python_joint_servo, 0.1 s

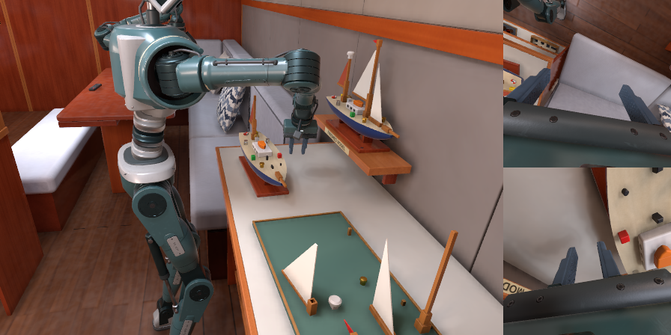R joints 99 36 -122 101 95 -45 -9, 475 -112 130, 11 28 -95, -93 36 0, 32. L joints 89 123 -59 130 -69 111 -168, 174 460 359, 1 -1 -100, 0 100 -1, 110. Torso joints 483. Base. Camera -95 -1134 629, 33 84 -44, 94 -35 2
right.servo_j([1.721, 0.631, -2.132, 1.756, 1.660, -0.777, -0.151])
right.gripper.move(0.032)
left.servo_j([1.546, 2.139, -1.038, 2.276, -1.200, 1.935, -2.929])
left.gripper.move(0.110)
torso.move(0.483)
base.move(0.000, 0.000, 0.000)

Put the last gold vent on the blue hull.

right.servo_j([1.720, 0.633, -2.132, 1.756, 1.661, -0.777, -0.153])
left.servo_j([1.546, 2.138, -1.037, 2.278, -1.199, 1.936, -2.927])
base.move(-0.002, -0.017, -0.029)
